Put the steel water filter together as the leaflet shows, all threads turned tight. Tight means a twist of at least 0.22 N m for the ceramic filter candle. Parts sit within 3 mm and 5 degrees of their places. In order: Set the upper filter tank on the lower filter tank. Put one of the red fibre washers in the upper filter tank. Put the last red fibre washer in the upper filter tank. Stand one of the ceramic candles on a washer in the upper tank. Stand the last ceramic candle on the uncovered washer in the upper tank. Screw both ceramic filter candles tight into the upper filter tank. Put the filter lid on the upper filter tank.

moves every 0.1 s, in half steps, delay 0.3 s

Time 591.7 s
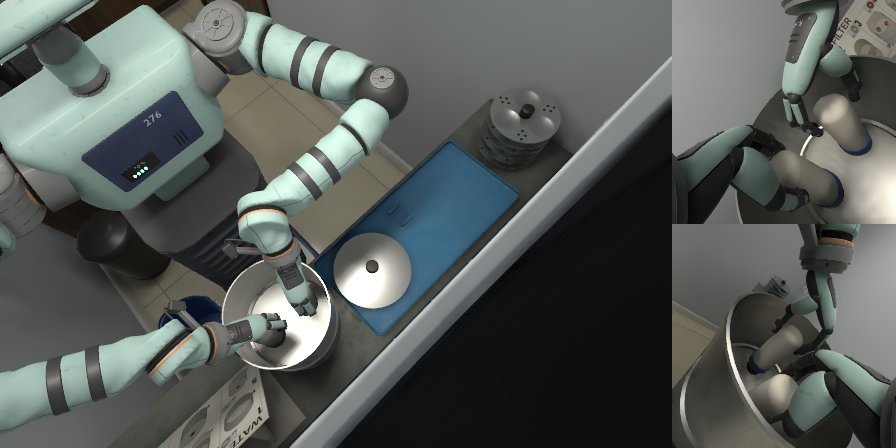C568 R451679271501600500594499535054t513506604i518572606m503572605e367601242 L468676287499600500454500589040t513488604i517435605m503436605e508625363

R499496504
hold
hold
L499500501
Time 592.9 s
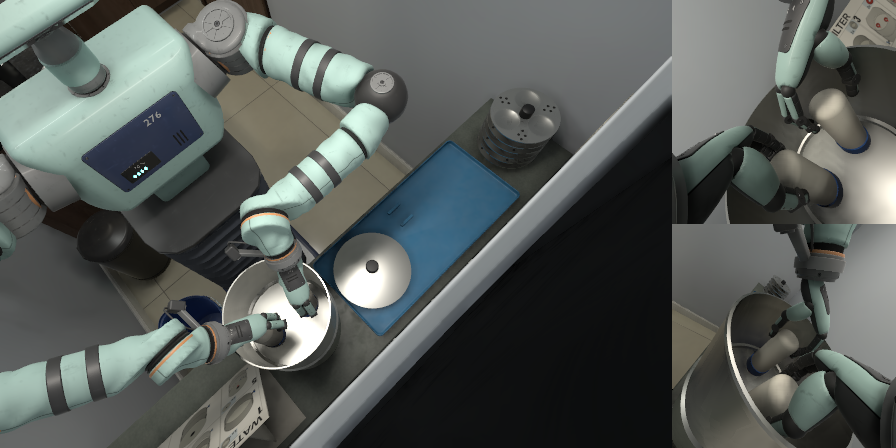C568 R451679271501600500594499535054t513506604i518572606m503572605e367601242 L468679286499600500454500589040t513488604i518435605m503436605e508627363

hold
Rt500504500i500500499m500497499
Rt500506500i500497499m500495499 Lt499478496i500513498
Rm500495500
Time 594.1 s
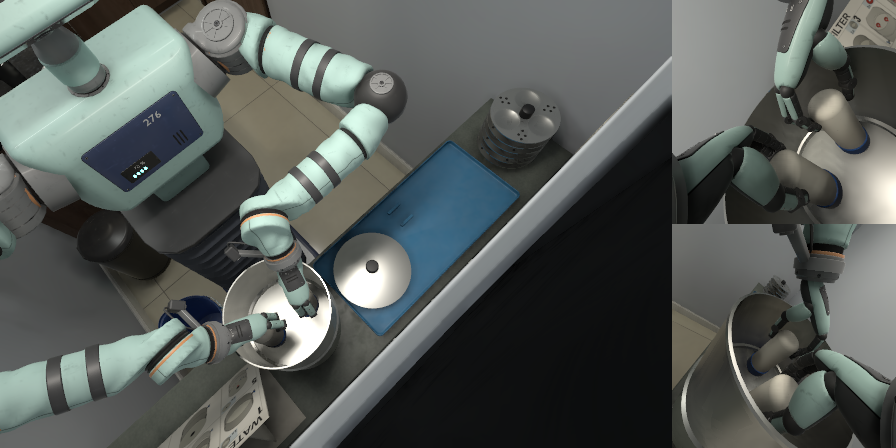C568 R451679271501600500594499535043t513513604i518568605m503569605e367601242 L468679286500600500454500589040t513488604i518435605m503436605e508627363

R500498503499528501500 L500500503500530500500
R499498504499552501500e504500501 L500500503500556500500
R499498504500566500500 L500500503500574500500
R500498500500580500500 L499500501500588500500
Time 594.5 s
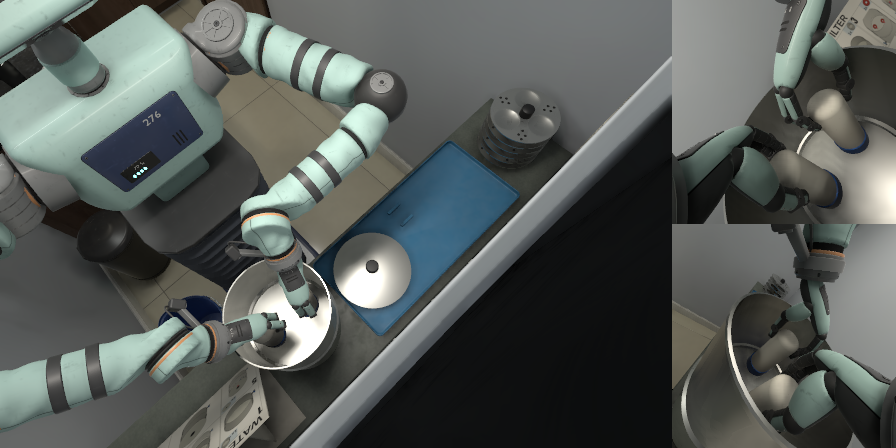C568 R451679271500600500595500531040t513515604i519567605m503568605e368601242 L468679286500600500458500591040t512488604i518435605m503436605e508628363

R499498499500592500500 L499500501500596500500
R499498499499594499500 L499500501499600501500
R499498499499594499500 L499500501499602501500
R497498500500594500500 L497500500499602501500
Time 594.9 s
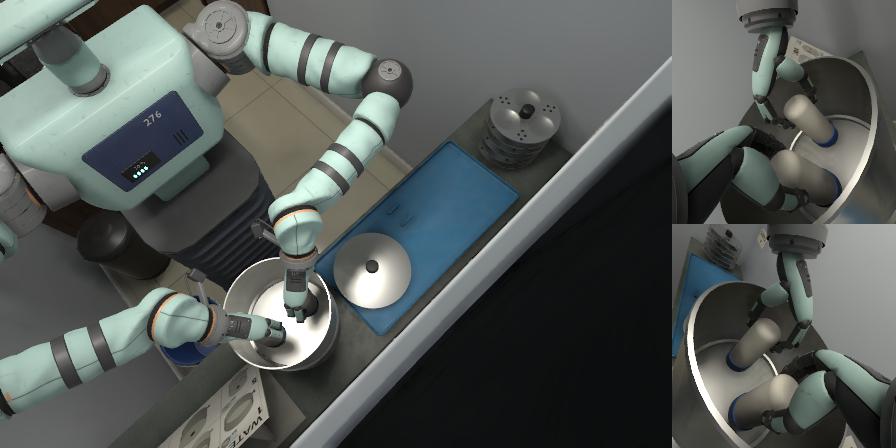C568 R451679271499600500598501478040t513515604i519567605m504568605e369602242 L468679286500600501515499599040t512488605i518435605m503436605e511630371

R497498500500594500500e586468547 L497500500500600500500
R496498499500594500500e589454564 L497500500500600500500
R494498500499582501500t500517497i498487499m500492499 L494498500499590501500
R494498500499546501500t500520496i498486498 L494498500499552501500
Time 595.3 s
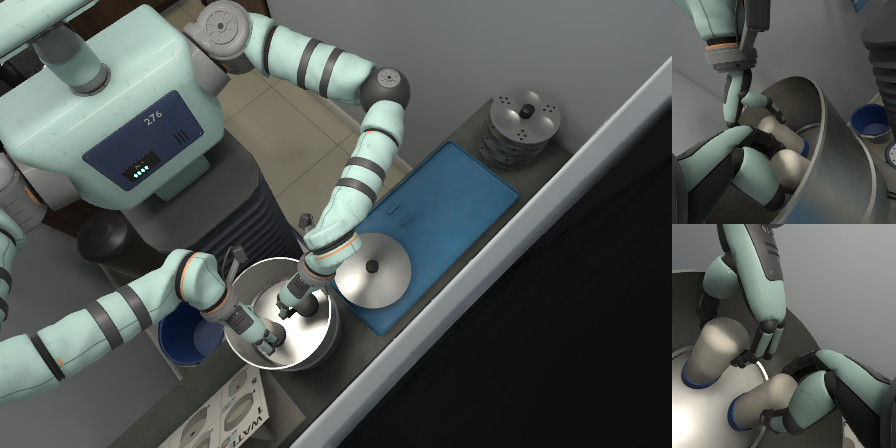C568 R451679271500600501560500420040t514515604i519567605m504568605e383601247 L468679287500600500579500562040t512488605i518435605m503436605e510633369

R494498500500514500500 L496498499500518500500t502479496
hold
hold
hold
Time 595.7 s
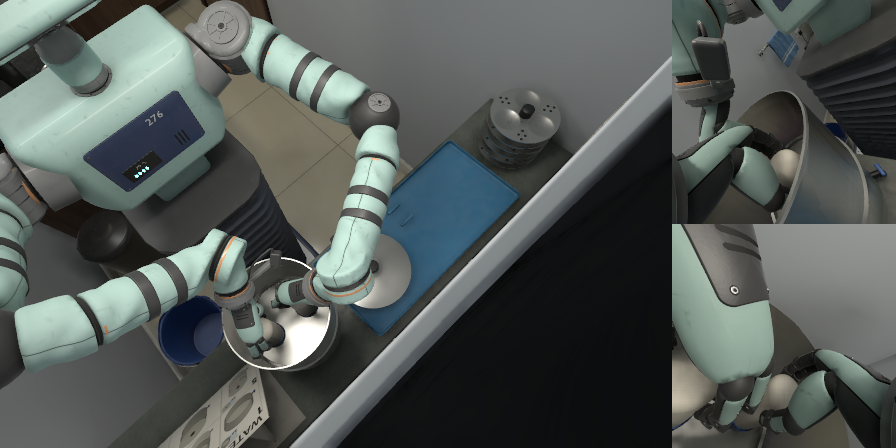C568 R452679271500600500517500401040t514514604i519566605m504567605e397593258 L468679287499600500599501516040t512488605i518435605m503436605e505635359

R496498501500498500500t500514498i499491499m500495499 L496500501501498499500t501486498i499509499m501506499
R496498501500494500500t500503500i500498500m500499500 L496500501501494499500t500497500i500502500m500502500
R496498501500492500500t500499500i500501500m500501500 L497498500500492500500t500501500i500499500m500499500
R496498501501486499500t500499500i500502500m500502500 L497496500500486500500t500501500i500498500m500498500
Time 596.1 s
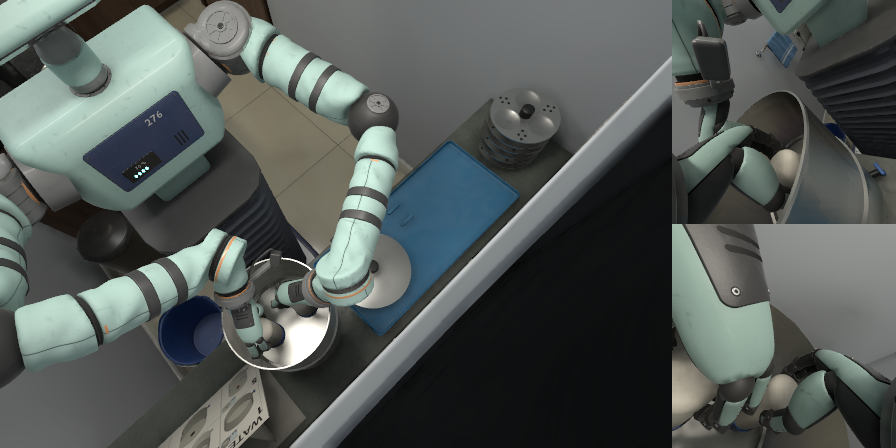C568 R451679271500600500517500401040t514514604i519566605m504567605e398593258 L468679286500600500599500515040t512488605i518435605m503436605e504635358

R496498501501454499500t499498500i500502500m500502500 L497494497500454500500t501501500i500498500m500498500
R499498501500420500500t499498500i500502500m500503500 L497494497501418499500t501502500i500497500m500497500
R497498503500406500500t499493500i500505500m500505500 L497494500501402499500t501505500i500495500m500494500
R496496501501404499500t499495500i499503500m500503500 L499496501499400499500
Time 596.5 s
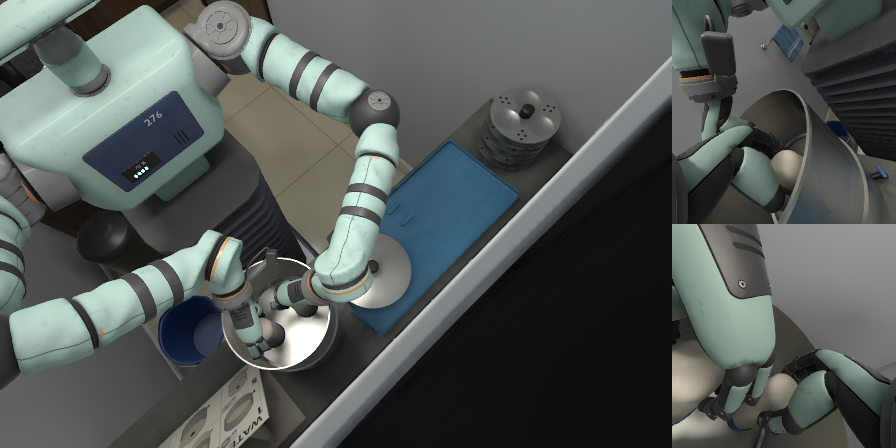C568 R451679271500600500527500404044t515512605i519569605m504569605e396594257 L468679286500600501596500527044t512491605i518433605m503434605e505635359

R496496501501404499500m500501500e414526462 L500496503497400500500t500502500e515468531
R497496503500404500500t499499500 L499498501499402501500
R499498501500402500500 L499498501500400500500t500499500
R499498501501404499500e470480499 L501496501499400499500
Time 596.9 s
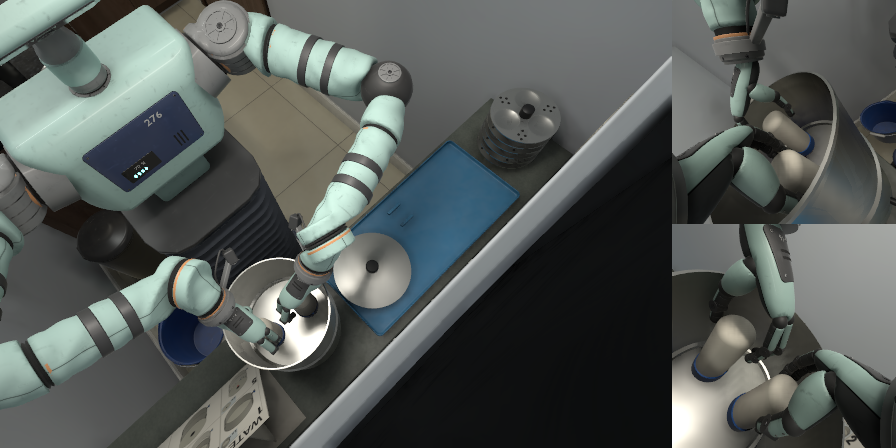C568 R451679271500600500582500443053t514507605i519572606m504573605e380601246 L468679286501600501554499584053t512495605i518429605m503429605e510630370

R499496501503416497500 L503496500499412499500
R501494499500430497500e501486504 L501496501499426499500
R503496500500434497500e491546486 L500498503499430499500
R501496501500424500500 L500496503501418499500
